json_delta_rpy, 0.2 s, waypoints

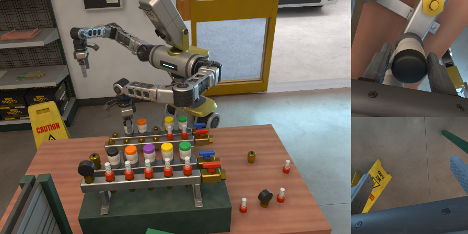R 321 -440 1099, 0 0 -100, 65 76 0, 110. L 425 18 972, 1 0 -100, -50 -87 0, 50. Base. Camera 1109 989 1759, -61 -58 -54, -67 74 -5

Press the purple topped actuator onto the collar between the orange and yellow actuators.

{"right": {"position": {"x": 0.1, "y": 0.1, "z": -0.4}}, "left": {"position": {"x": -0.2, "y": 0.1, "z": -1.2}, "rotation": {"roll": 0.1, "pitch": 0.1, "yaw": 0.0}}}
